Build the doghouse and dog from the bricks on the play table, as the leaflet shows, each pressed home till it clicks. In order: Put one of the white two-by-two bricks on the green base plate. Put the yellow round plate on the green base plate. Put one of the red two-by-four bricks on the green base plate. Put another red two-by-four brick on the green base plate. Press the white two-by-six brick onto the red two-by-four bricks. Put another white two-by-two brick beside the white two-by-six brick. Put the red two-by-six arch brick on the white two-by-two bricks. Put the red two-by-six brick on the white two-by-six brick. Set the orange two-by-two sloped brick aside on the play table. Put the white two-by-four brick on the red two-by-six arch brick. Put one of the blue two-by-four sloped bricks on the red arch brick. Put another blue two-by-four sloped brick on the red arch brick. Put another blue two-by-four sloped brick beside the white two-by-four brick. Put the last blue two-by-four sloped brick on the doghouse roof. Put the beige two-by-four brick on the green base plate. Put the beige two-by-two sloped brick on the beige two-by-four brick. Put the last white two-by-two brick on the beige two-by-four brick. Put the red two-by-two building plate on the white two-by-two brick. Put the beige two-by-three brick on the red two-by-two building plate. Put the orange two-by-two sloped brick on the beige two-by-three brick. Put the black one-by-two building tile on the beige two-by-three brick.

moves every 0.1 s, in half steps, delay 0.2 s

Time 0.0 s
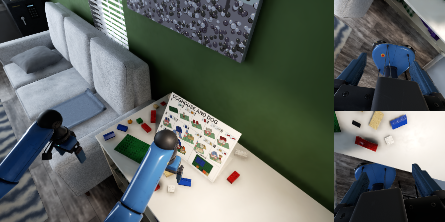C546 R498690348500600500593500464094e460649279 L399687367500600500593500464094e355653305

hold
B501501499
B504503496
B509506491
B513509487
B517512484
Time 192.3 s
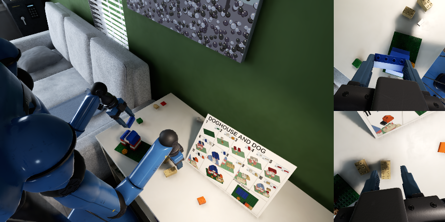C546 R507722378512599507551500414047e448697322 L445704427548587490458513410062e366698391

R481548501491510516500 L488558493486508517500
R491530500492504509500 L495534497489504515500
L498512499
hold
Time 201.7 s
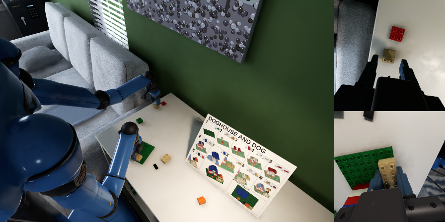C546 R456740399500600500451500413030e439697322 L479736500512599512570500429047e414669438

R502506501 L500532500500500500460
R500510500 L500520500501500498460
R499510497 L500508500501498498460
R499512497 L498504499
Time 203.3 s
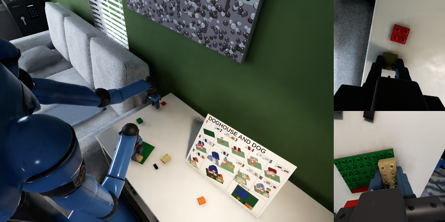C546 R456741399500600501451501413030e439697322 L479742500512599512571500429030e415667439

R498528492
hold
hold
R499516495
R499506497497500501511
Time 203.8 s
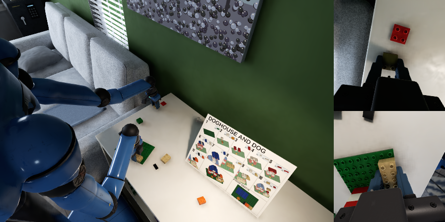C546 R456742399501600501451502413031e439697322 L479742500512599512571500429030e415667439

R499504497
hold
hold
hold
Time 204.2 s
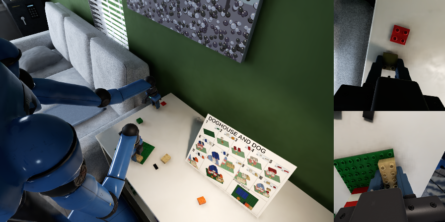C546 R456742399500600501451501413041e439697322 L479742500512598512571500429030e415667439

R500500500
R500496500 L498498499
R500478500 L499480495500502500500
R507458500500496500500 L502462485500506500500
R537450500503474499500 L504460452499518502500
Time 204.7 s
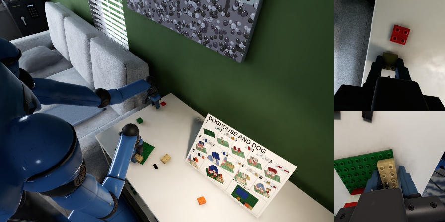C546 R456741399500600500451500413042e439697322 L479742500512599512570500429030e415668438

R570452503504448498500 L506468416498528503500
R593464502505434496500 L510478398498534503500
R602476503503428495500 L510486393498538503500
R605480502501424494500 L505492390498538503500
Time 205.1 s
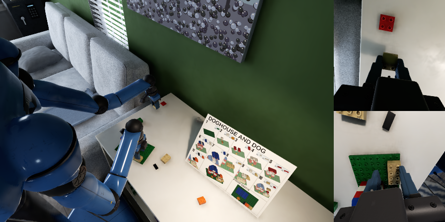C546 R467731399501600503476503403042e443697326 L480734487513599510558500419030e411678428

R605484502499424495500 L499494389499538502500
R602488503496426495500 L494494390499538502500
R598490501495426497500 L489494390497540501500
R588496500494436499500 L485494390497540501500
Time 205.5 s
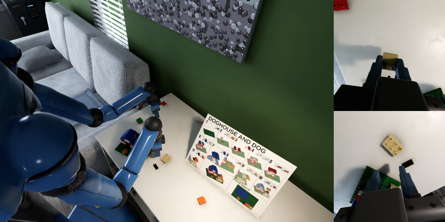C546 R490727399502600504533503406042e451694333 L480732463513599506533501405030e405686415

R572504500493448500500 L480494390497538501500
R548516500496462500500 L475494391497538501500
R530522501498476499500 L471494394498540499500
R513516501498488499500 L469494393498538499500
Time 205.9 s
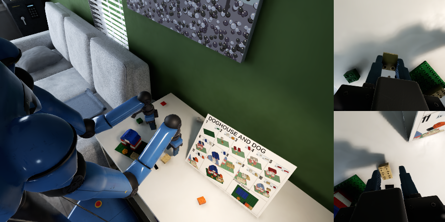C546 R508727399500600500571500430042e460690339 L476730439514599500504500400030e396692405

L469496393498538499500
L470498395499538497500
L470500400499536497500
L473506413498532499500
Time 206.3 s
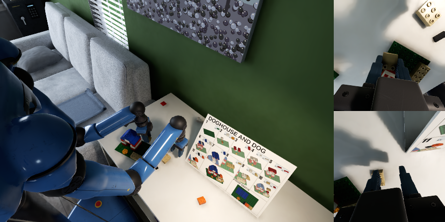C546 R511730399500600499577499436042e461689340 L469729415515599496474500403030e386696396

L479512428498526499500
L487520451498518499500
L491526472498510499500
L498518487498504499500
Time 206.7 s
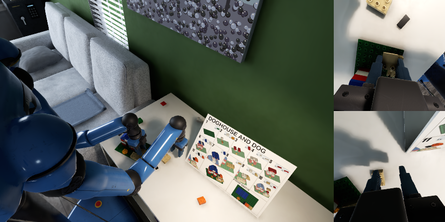C546 R511730399500600499576499436042e461690340 L464730397515599493454500411030e379697393

hold
L500500500
hold
hold
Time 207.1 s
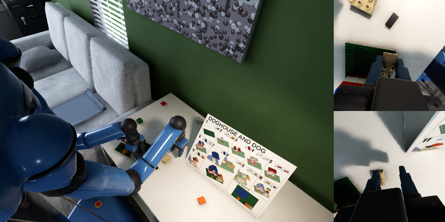C546 R511730399500600499576499436042e461690340 L463734395515599491451500413030e378697393

L497502501
L497504501
L497504501
L497506501
L500508500
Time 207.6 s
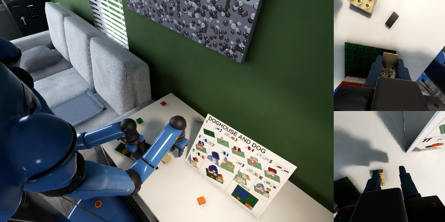C546 R511730399500600499576499436042e461690340 L462734395515599491451500413030e377697393

L500510500
L500512500
L498510499
L498508499
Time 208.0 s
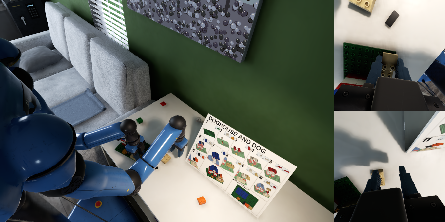C546 R511730399501600499576499436042e461690340 L462736395515599491451500413030e377697392

hold
hold
L500504500
L500502500500500500511
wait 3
R502496501 L500496500
R509476508504500498500 L500476500
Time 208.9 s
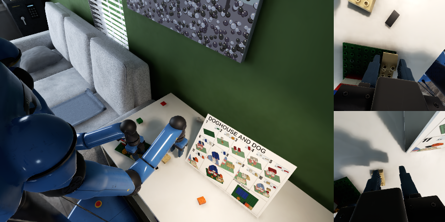C546 R511730399500600499576499436042e461690340 L462736395515599491451500413041e377698392

R520452518508502493500 L501452505500498500500
R530426529513502489500 L511436529501490498500
R539408536517500487500 L521428556502482497500
R544398539519500483500 L529428574504478493500
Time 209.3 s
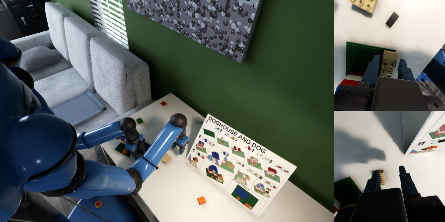C546 R515720403505600505576499435042e464688342 L463727398516598492454501411041e380697393

R546396540522502482500 L535434584504474489500
R545394542522502482500 L536438590506472485500
R545394542519502483500 L533440591506470485500
R544392539516502484500 L533440591505470487500
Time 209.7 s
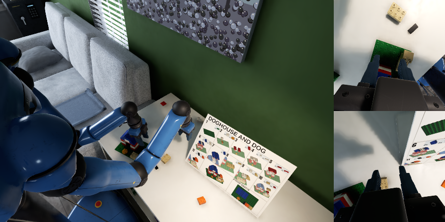C546 R525696412518596521575500434042e470682349 L471712416525597499472506404041e390695398

R544392539515500486500 L535440592504472489500
R544394539514500487500 L535440592504472489500
R543394538513502489500 L533438591504472489500
R541394537512502491500 L532438590503472490500
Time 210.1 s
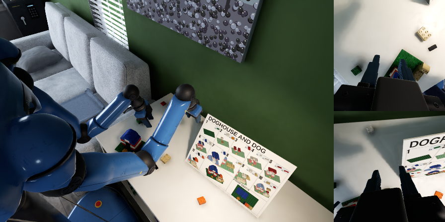C546 R534675420528591531575499434042e479672358 L478700434532594507492510401041e400690406

R543394538509502492500 L531438591502472492500
R542394535507502495500 L531440591500472496500
R542394535 L532440590498472496500
R540396534500500500500 L533440588498474496500
